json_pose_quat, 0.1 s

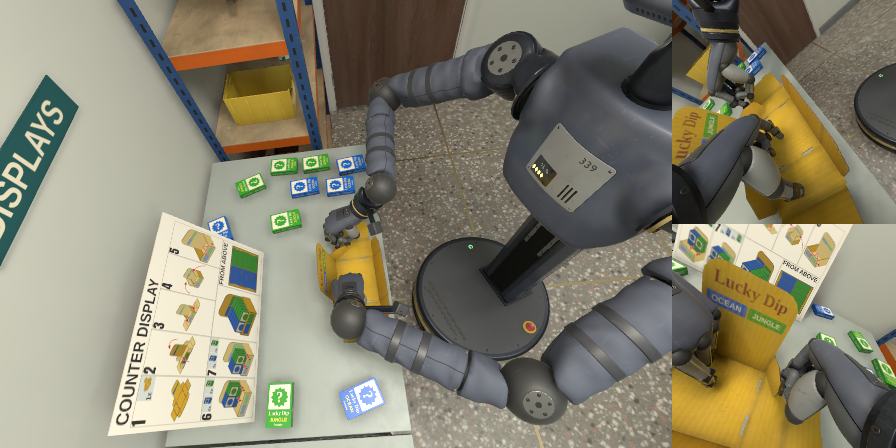R 510 -182 37, 13 19 -97, 92 -39 4, 0, tips 21 44 81, 17 48 125, 6 43 75, -10 40 66, -22 39 59. L 527 -36 18, 2 4 -100, 33 94 4, 52, tips 15 -1 125, 15 -92 125, 6 -43 75, -10 -40 66, -21 -39 59. Base. Camera 590 194 829, -11 -49 -87, -91 39 -11
{"right": {"position": [0.510, -0.182, 0.037], "rotation": [0.043, -0.828, -0.549, -0.106], "gripper": 0.000, "thumb": [0.021, 0.044, 0.081], "index": [0.017, 0.048, 0.125], "middle": [0.006, 0.043, 0.075], "ring": [-0.010, 0.040, 0.066], "little": [-0.022, 0.039, 0.059]}, "left": {"position": [0.527, -0.036, 0.018], "rotation": [0.005, 0.168, 0.986, 0.021], "gripper": 0.052, "thumb": [0.015, -0.001, 0.125], "index": [0.015, -0.092, 0.125], "middle": [0.006, -0.043, 0.075], "ring": [-0.010, -0.040, 0.066], "little": [-0.021, -0.039, 0.059]}, "base": [0.000, 0.000, 0.000]}

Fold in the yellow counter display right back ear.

{"right": {"position": [0.510, -0.163, 0.036], "rotation": [-0.010, -0.828, -0.535, -0.167], "ring": [-0.010, 0.040, 0.067]}, "left": {"position": [0.527, -0.035, 0.013], "rotation": [0.005, 0.169, 0.985, 0.030], "gripper": 0.051, "index": [0.016, -0.092, 0.126], "middle": [0.006, -0.044, 0.074]}}
